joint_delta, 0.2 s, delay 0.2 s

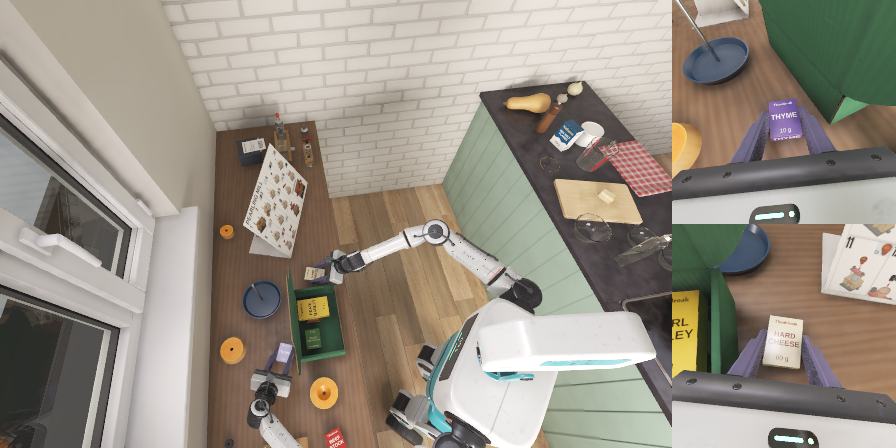R joints 90 14 -120 66 -106 28 43, 695 -38 22, 57 29 -77, 45 -89 0, 55. L joints 63 52 -75 58 -50 58 -82, 604 283 23, 30 -69 -66, -92 -40 0, 49. Torso joints 389. Base. Camera 349 317 1306, 28 -41 -87, -82 -57 0

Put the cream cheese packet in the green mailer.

R600538516604531563509497 L589561492583479545596498 T498
